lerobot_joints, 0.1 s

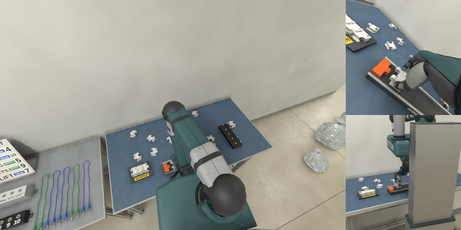R joints -14 87 128 -76 2, 345 87 935, 6 4 -100, 98 21 7, 23, tips 15 20 124, 15 72 125, 6 45 63. Torso joints 980. Base. Camera 14 159 1924, 60 -12 -79, -19 -98 0
{"j1.pos": -13.8, "j2.pos": 86.6, "j3.pos": 128.2, "j4.pos": -75.7, "j5.pos": 2.1, "grip.pos": 24, "thumb_x.pos": 15.3, "thumb_y.pos": 19.9, "thumb_z.pos": 124.3, "index_x.pos": 15.4, "index_y.pos": 72.3, "index_z.pos": 125.4, "middle_x.pos": 6.3, "middle_y.pos": 44.5, "middle_z.pos": 63.2, "t1.pos": 980.1, "forward.pos": 0.0, "left.pos": 0.0, "turn_left.pos": 0.0}

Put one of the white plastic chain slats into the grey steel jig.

{"j1.pos": -13.9, "j2.pos": 87.7, "j3.pos": 126.8, "j4.pos": -75.7, "j5.pos": 2.8, "grip.pos": 9, "thumb_x.pos": 15.3, "thumb_y.pos": 27.8, "thumb_z.pos": 123.3, "index_x.pos": 16.3, "index_y.pos": 63.6, "index_z.pos": 124.0, "middle_x.pos": 6.3, "middle_y.pos": 44.6, "middle_z.pos": 63.2, "t1.pos": 980.0, "forward.pos": 0.0, "left.pos": 0.0, "turn_left.pos": 0.0}
